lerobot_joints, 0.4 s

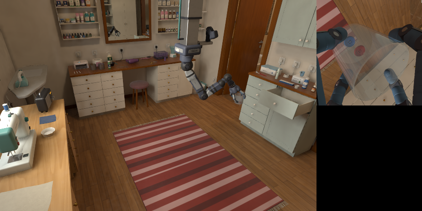R joints 26 26 114 0 -104 45, 470 -231 230, 53 -26 -81, 21 -89 41, 83, tips 0 -51 146, 47 -1 146, 0 47 146, -50 -1 146. Torso joints 282. Base. Camera -935 -1405 1036, 37 80 -47, 91 -42 0
{"j1.pos": 26.2, "j2.pos": 25.7, "j3.pos": 114.2, "j4.pos": 0.3, "j5.pos": -104.1, "j6.pos": 44.6, "grip.pos": 55, "thumb_x.pos": 0.0, "thumb_y.pos": -51.3, "thumb_z.pos": 146.3, "index_x.pos": 47.4, "index_y.pos": -0.6, "index_z.pos": 146.3, "middle_x.pos": -0.1, "middle_y.pos": 47.3, "middle_z.pos": 146.1, "ring_x.pos": -49.9, "ring_y.pos": -0.7, "ring_z.pos": 146.4, "t1.pos": 282.4, "forward.pos": 0.0, "left.pos": 0.0, "turn_left.pos": 0.0}

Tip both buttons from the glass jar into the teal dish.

{"j1.pos": 26.1, "j2.pos": 25.7, "j3.pos": 114.2, "j4.pos": 0.0, "j5.pos": -104.0, "j6.pos": 44.9, "grip.pos": 45, "thumb_x.pos": 0.0, "thumb_y.pos": -35.3, "thumb_z.pos": 143.6, "index_x.pos": 22.3, "index_y.pos": 1.3, "index_z.pos": 140.3, "middle_x.pos": 1.6, "middle_y.pos": 24.3, "middle_z.pos": 141.1, "ring_x.pos": -23.4, "ring_y.pos": -0.2, "ring_z.pos": 140.1, "t1.pos": 282.4, "forward.pos": -114.0, "left.pos": 66.7, "turn_left.pos": -4.2}
